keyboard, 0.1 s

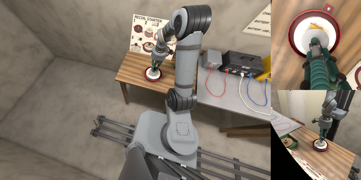R 155 667 508, -1 100 1, -80 -1 60, 25. Base. Camera 1561, 0 90 43, 100 0 0

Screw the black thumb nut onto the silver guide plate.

> d1 f2 s1 x25
